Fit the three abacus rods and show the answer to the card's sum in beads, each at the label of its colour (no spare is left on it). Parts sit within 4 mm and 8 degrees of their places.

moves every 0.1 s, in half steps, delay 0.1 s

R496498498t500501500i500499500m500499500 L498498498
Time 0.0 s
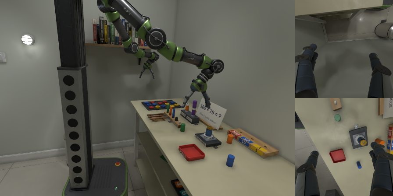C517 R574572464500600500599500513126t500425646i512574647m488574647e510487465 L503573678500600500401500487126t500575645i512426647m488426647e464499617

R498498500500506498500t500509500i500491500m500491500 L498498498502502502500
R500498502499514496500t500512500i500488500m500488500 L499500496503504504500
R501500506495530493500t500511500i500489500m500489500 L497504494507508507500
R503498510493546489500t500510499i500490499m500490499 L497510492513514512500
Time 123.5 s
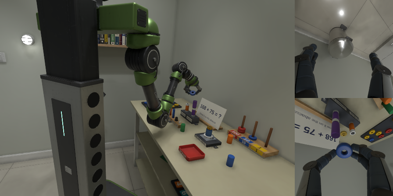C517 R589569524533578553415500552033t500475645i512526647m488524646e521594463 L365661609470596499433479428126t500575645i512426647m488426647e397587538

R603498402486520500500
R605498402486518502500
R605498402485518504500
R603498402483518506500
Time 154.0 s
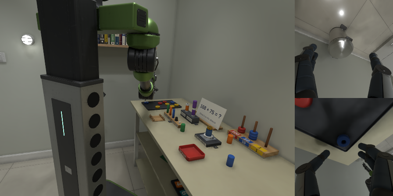C517 R505611611475596508451494413067t500457645i512542647m488542647e503567505 L365661609470596499433479428126t500575645i512426647m488426647e397587538

R503546494t500505500i500495500m500495500
R503544494t500505500i500495500m500495500
R502534496t500505500i500495500m500495500
R501524496t500505500i500495500m500495500
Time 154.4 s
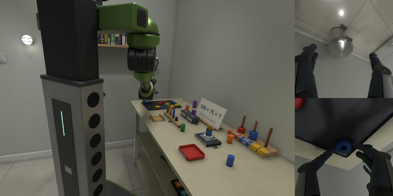C517 R506618610475597507451494413056t500463645i512536647m488536647e503568504 L365661609470596499433479428126t500575645i512426647m488426647e397587538

Rt500505500i500495500m500495500
R501506496t500505500i500495500m500494500
Rt500505500i500495500m500494500
Rt500505500i500495500m500494500
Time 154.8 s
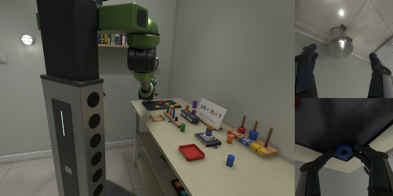C517 R506620610475597507451494413046t500468645i512531647m488531647e503568504 L365661609470596499433479428126t500575645i512426647m488426647e397587538

Rt500505500i500495500m500494500
Rt500505500i500495500m500494500
R501498496t500505500i500495500m500494500
R501486496t500501500i500499500m500498499
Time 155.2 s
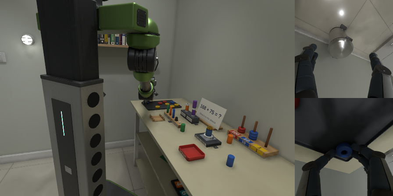C517 R506620610475597508451494413037t500472646i512526647m488526647e503568504 L365661609470596499433479428126t500575645i512426647m488426647e397587538

R503470492504502501500t500505499i500497499m500496499
R515446476512504500500t500509497i500494498m500493497
R530432453522506499500t500512496i500491497m500491497
R549428428531508496500
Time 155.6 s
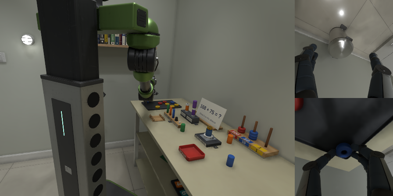C517 R506617609475596510450496413035t500473646i512525647m488524647e503571502 L365661609470596499433479428126t500575645i512426647m488426647e397587538

R562432407535512494500m500490498
R572438394533514494500i500491498
R575442389529518496500
R577446389525518497500
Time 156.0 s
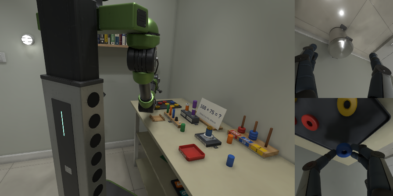C517 R515606597479593529445513417034t500474645i512525646m488524647e505586486 L365661609470596499433479428126t500575645i512426647m488426647e397587538

R572450394521520497500
R552464424
hold
hold
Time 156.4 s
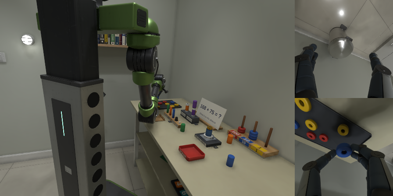C517 R528597579485589543437525426034t500474645i512525647m488524647e506595470 L365661608470596499433479428126t500575645i512426647m488426647e397587538

hold
R502498498
hold
hold
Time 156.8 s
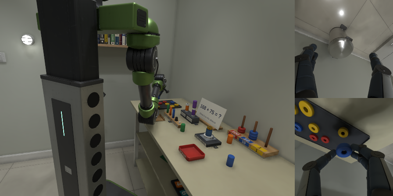C517 R528597579485589542437524426034t500474645i512525647m488524647e506595470 L365661609470596499433479428126t500575645i512426647m488426647e397587538

R525482463504508499500
R549466430510516497500
R569454400512522498500
R574450390512524498500
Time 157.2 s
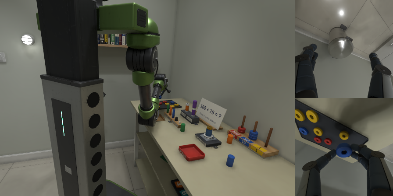C517 R535592570489588547432528432034t500474645i512525647m488524647e507597464 L365661609470596499433479428126t500575645i512426647m488426647e397587538

R576450391512526498500
R576450393510528497500
R576450393510528497500
R576448393510528497500
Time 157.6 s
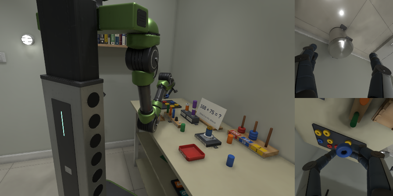C517 R547584553498584554423533445034t500474645i512525647m488524647e507600454 L365661609470596499433479428126t500575645i512426647m488426647e397587538

R576450391509530495500
R576450391509532495500
R578454393506534497500
R582458395506534497500
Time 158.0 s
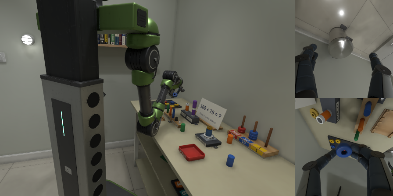C517 R559577537508581558417537459034t500474645i512525647m488524647e507601449 L365661609470596499433479428126t500575645i512426647m488426647e397587539

R588464398504534499500
R595472403502536500500
R601482406500536502500
R606490411499538504500
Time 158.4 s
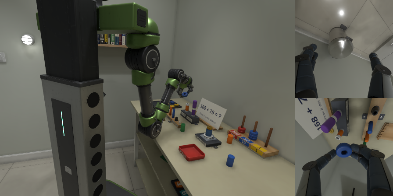C517 R576571519521580556410538480034t500474645i512525647m488524647e511601446 L365661609470596499433479428126t500575645i512426647m488426647e397587539

R608496413497536506500
R610500415497536508500
R611500417495536509500
R613502418495536511500
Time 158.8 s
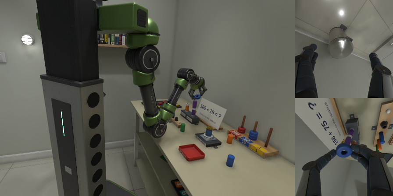C517 R592571507528581551406535496034t500474645i512525647m488524647e516600446 L365661609470596499433479428126t500575645i512426647m488426647e397587539

R613500418495534511500
R614502416495534511500
R612500415494532513500
R611500417494532515500
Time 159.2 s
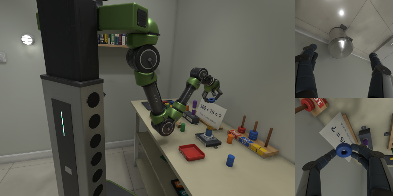C517 R613571491531585542405527515034t500474645i512525647m488524647e530596447 L365661609470596499433479428126t500575645i512426647m488426647e397587539

R613500418496530518500
R613500418495530520500
R614500416495528522500
R614500416493526523500
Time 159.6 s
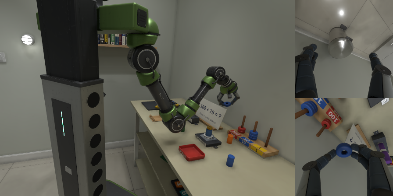C517 R630572480528589536406518529034t500474645i512525647m488524647e541591447 L365661609470596499433479428126t500575645i512426647m488426647e397587539

R614500416493526525500
R611500417495524526500
R604500425495522526500
R591498431495518526500
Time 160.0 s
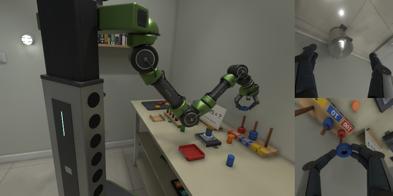C517 R649572466519594529409505542034t500474645i512525647m488524647e557580444 L365660608470596499433479428126t500575645i512426647m488426647e397587538

R569498448495512522500
R547498464496508516500
R529498477
R516498486499504504500
